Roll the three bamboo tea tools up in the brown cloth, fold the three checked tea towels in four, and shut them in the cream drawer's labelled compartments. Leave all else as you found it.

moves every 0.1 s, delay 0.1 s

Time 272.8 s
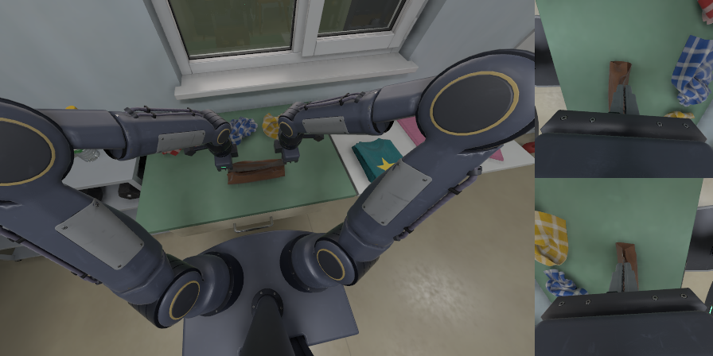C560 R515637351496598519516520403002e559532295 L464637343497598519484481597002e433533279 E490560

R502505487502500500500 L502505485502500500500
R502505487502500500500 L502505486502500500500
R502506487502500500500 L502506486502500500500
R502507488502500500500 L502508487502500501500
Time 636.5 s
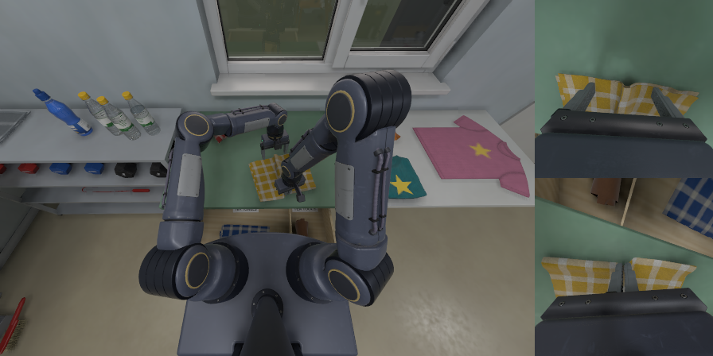C560 R520677335498600505409500460003e537545310 L508673383501600495595500532099e449590339 E500560

L505500499500503500500
L505499500500503500492
L504500500
L503501499501502500492
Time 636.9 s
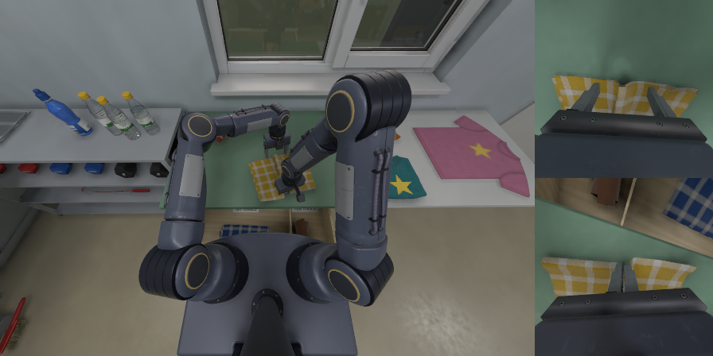C560 R520677335498600505409500460003e537545310 L510673383501600495596500528083e451591339 E500560

L501502499
L500502499500501500492
L500506499
L500509499500500500492
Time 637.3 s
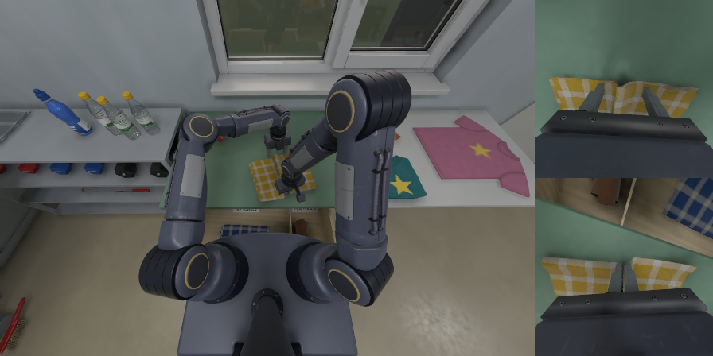C560 R520677335498600505409500460003e537545310 L510674383501600495597500526067e451591339 E500560

L500510500
L500509500500500499492
L500506499
L499502499500500500492
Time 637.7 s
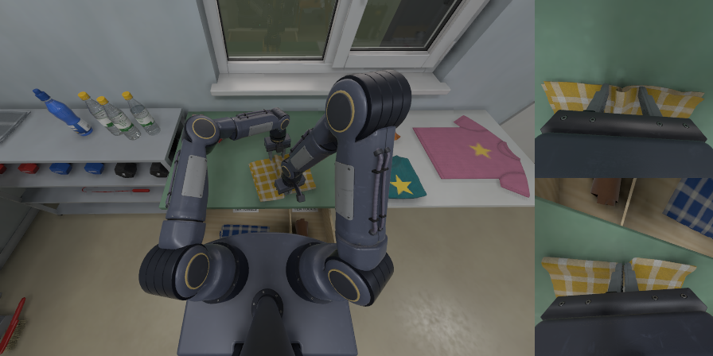C560 R520677335498600505409500460003e537545310 L511678383502600495597500526051e452594340 E500560

hold
L500502499500500500492
hold
L500502499500500500492
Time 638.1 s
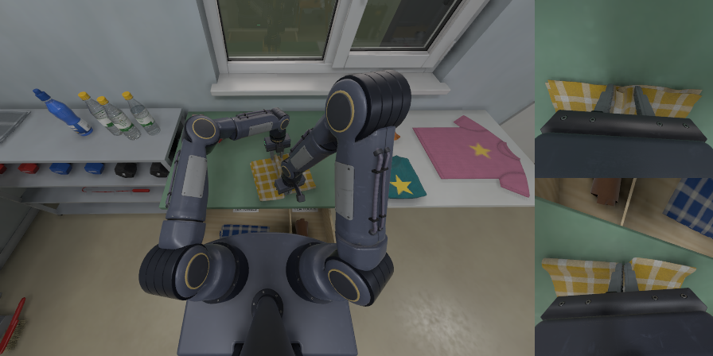C560 R520677335498600505409500460003e537545310 L510678383502600495597500526035e452594340 E500560

hold
hold
L500502498500500500494
hold
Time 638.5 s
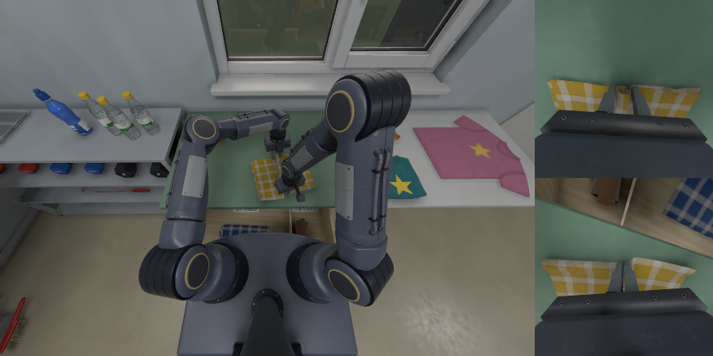C560 R520677335498600505409500460003e537545310 L511678384502600495597500526022e452594340 E500560

hold
L499502499500500500494
hold
L499502499500500500494
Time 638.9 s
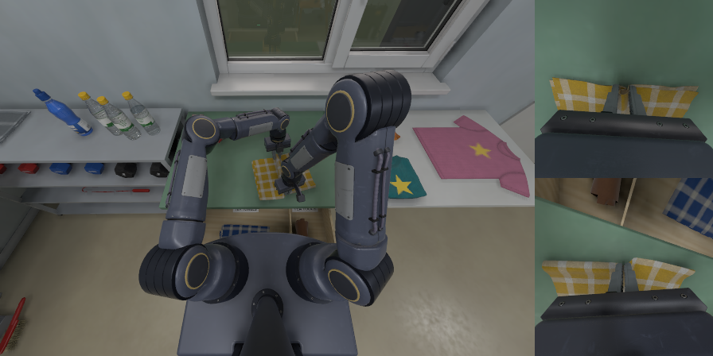C560 R520677335498600505409500460003e537545310 L511678384502600495597500526017e452594340 E500560

hold
L499502498500500500494
hold
hold
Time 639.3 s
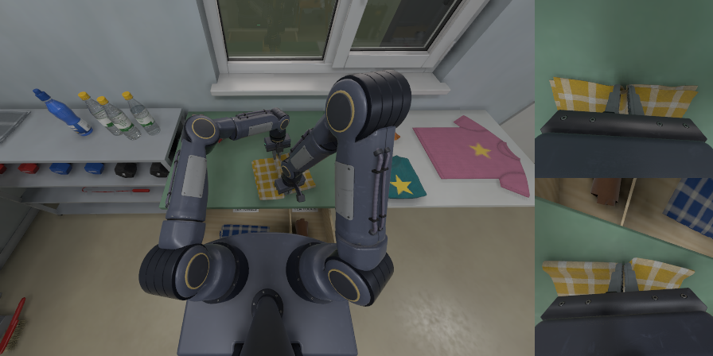C560 R520677335498600505409500460003e537545310 L511678383502600495597499526012e452594340 E500560

hold
L499502499500500501495
hold
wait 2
L500502499500500500495
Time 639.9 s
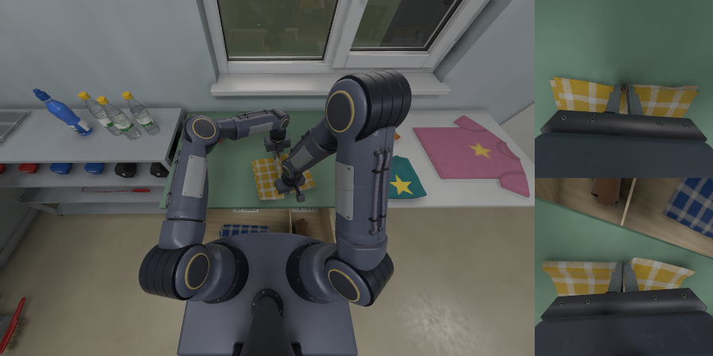C560 R520677335498600505409500460003e537545310 L511678384501600495596500526011e452594340 E500560

hold
L500502499500500500497
hold
hold
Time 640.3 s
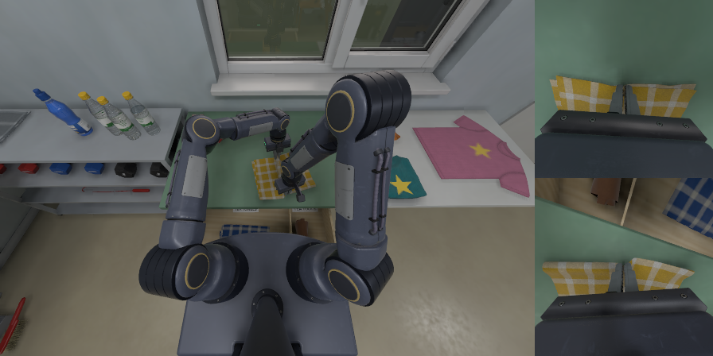C560 R520677335498600505409500460003e537545310 L511678384502600495596500526004e452594340 E500560

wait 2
R500498499500502500500 L499500499500501500500
R500496499500504500500 L499497499
R500494499500506500500 L499494499500502500500
R500492498500508500500 L500490499500503500500
R500491498500509500500 L500488500500503500500
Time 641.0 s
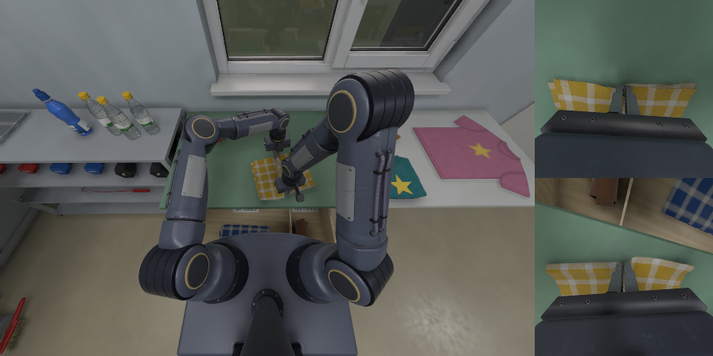C560 R520676335498600505407500465003e537544308 L510677383501600495597500525004e452593339 E500560

R500490498500509500500 L500487500500503500500
R500490499500508500500 L500487500
R500489499500506500500 L500487500500502500500
R500488499500504500500 L500486500
